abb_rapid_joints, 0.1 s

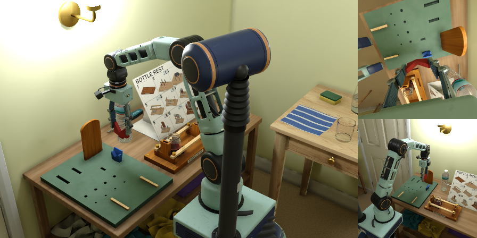R joints 17 24 14 93 -6 63 -91, 533 -50 993, 1 1 -100, 100 0 1, 69. Torso joints 309. Base. Camera -569 975 1964, 53 -66 -53, -78 -62 0
MoveAbsJ [16.6,24.3,14.0,92.9,-5.8,63.2,-91.4], vmax, fine, tool0;
g_MoveTo 68.7;
Set_torso [309.2];
Set_base [0.0,0.0,0.0];

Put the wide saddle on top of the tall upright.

MoveAbsJ [21.7,20.5,13.1,97.8,-4.8,62.4,-97.3], vmax, fine, tool0;
g_MoveTo 59.3;
Set_base [-0.1,0.1,0.0];
